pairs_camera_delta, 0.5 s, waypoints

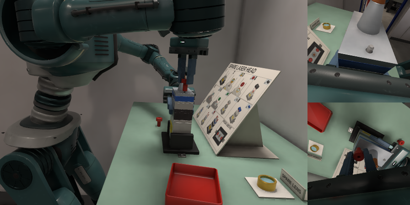R 94 -68 674, -5 97 22, -63 -20 75, 24. L 89 26 737, -1 54 -84, -100 -5 -2, 56. Base. Camera 304, 5 -97 -22

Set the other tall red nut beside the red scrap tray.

R: position x=+1 y=-3 z=+1 rotation rx=+1.5 ry=-29.2 rz=-6.8 grip=-9 | L: position x=+0 y=+0 z=+1 rotation rx=+0.0 ry=+0.1 rz=+0.1 grip=-16 | base forward=-1 left=+0 turn_left=+0.0
